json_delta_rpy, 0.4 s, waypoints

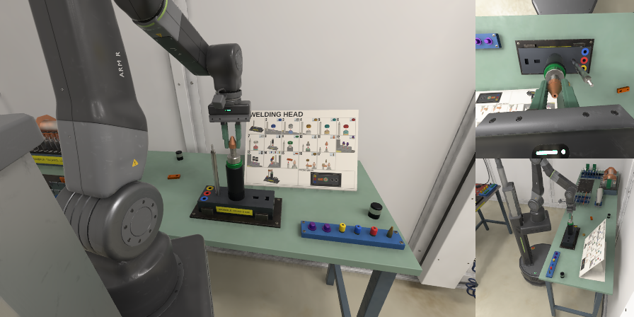R 332 -251 247, 0 0 -100, 36 93 0, 24. Base. Camera -247 -154 504, 87 -16 -46, -22 -97 -6

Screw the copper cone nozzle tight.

{"arm": {"position": {"x": 0.7, "y": -0.2, "z": 0.2}, "rotation": {"roll": 0.1, "pitch": 0.0, "yaw": 1.2}, "grip": 0.35}, "base": {"forward": 0.1, "left": 0.0, "turn_left": 0.0}}
